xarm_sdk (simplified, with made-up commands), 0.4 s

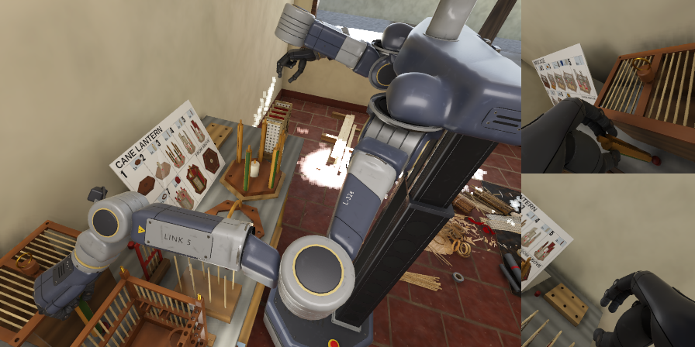R 409 -360 336, 36 7 -93, 91 19 36, 30, tips 15 24 124, 24 70 125, 6 69 125, -10 40 66, -21 39 60. L 568 565 193, 5 0 -100, -65 -76 -4, 13, tips 14 -32 124, 23 -62 125, 6 -59 125, -10 -43 56, -22 -42 51. Base. Camera 209 693 735, 18 -74 -65, -95 -31 9
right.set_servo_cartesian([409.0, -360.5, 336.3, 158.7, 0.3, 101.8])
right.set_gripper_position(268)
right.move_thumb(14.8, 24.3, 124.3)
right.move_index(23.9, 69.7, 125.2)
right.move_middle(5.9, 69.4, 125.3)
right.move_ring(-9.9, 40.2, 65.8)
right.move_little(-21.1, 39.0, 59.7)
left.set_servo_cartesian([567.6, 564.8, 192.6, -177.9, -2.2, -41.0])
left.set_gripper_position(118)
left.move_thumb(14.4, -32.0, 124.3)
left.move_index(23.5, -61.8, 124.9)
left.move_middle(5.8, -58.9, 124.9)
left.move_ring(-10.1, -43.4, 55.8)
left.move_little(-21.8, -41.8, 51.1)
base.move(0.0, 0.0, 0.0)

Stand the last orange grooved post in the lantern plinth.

right.set_servo_cartesian([409.0, -360.8, 336.2, 158.7, 0.3, 101.9])
right.set_gripper_position(267)
right.move_thumb(14.5, 24.1, 124.3)
right.move_index(23.9, 70.4, 125.2)
right.move_middle(5.8, 69.1, 125.1)
right.move_ring(-9.9, 40.3, 65.3)
right.move_little(-20.8, 38.9, 59.8)
left.set_servo_cartesian([569.8, 540.0, 192.4, -178.0, -2.0, -41.0])
left.set_gripper_position(0)
left.move_thumb(15.3, -42.2, 121.3)
left.move_index(22.9, -57.8, 124.3)
left.move_middle(5.6, -53.6, 123.2)
left.move_ring(-10.3, -43.7, 55.5)
left.move_little(-21.4, -41.8, 51.1)
base.move(0.0, -0.1, 0.0)
